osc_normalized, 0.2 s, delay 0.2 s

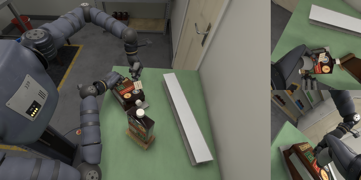R 367 253 114, 45 31 -84, 22 87 44, 0, tips 21 44 81, 18 48 125, 6 44 75, -10 40 66, -22 39 60. L 448 253 146, -17 -78 -60, -44 -49 75, 0, tips 12 -47 122, 17 -54 125, 7 -45 63, -10 -43 56, -22 -42 51. Camera 508 -240 726, -7 59 -80, 100 8 -3

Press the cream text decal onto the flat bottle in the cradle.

[0.000, 0.000, 0.000, 0.000, 0.000, 0.000, 1.00, 0.000, 0.000, 0.000, 0.000, 0.000, 0.000, 0.000, 0.000, 0.000, 0.000, 0.000, 0.000, 0.000, 0.000, 0.000, -0.100, 0.109, -0.098, -0.008, -0.015, -0.091, 1.00, -0.006, 0.045, 0.017, -0.008, -0.049, 0.018, 0.000, 0.000, 0.000, 0.000, 0.000, 0.000, 0.000, 0.000, 0.000]
